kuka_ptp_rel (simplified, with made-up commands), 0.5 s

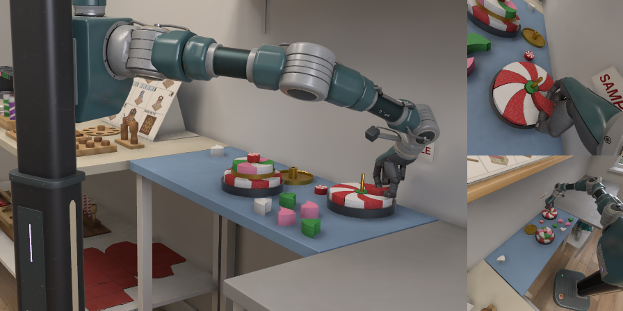R joints 74 87 -102 58 145 -62 -89, 405 -596 838, -3 3 -100, 77 64 0, 15, tips 18 26 107, 18 67 108, 7 45 63, -10 43 56, -22 42 51. Torso joints 672. Base. Camera -1097 -1002 1307, 85 46 -24, 48 -87 3

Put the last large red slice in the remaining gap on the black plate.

PTP_REL {A1 0.00, A2 -0.02, A3 -0.01, A4 -0.05, A5 0.02, A6 -0.02, A7 -0.02}
GRIP(23.6)
SET_thumb({thumb_x -1.2, thumb_y -4.8, thumb_z -0.2})
SET_index({index_x -1.0, index_y 4.8, index_z -0.4})
